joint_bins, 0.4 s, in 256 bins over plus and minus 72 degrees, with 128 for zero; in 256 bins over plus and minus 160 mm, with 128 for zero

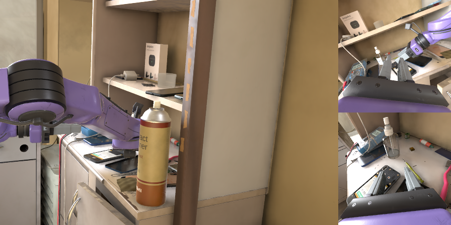R joints 102 19 52 69 25 -24 92, 686 24 30, 41 80 -44, 89 -45 0, 52. L joints 144 -13 27 131 -11 97 112, 527 57 100, 98 -18 0, -15 -85 -50, 21. Torso joints 484. Camera 237 -937 350, 50 84 -19, 86 -50 7

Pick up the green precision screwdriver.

114 107 125 76 133 96 148 142 128 128 128 128 128 128 128 57 128
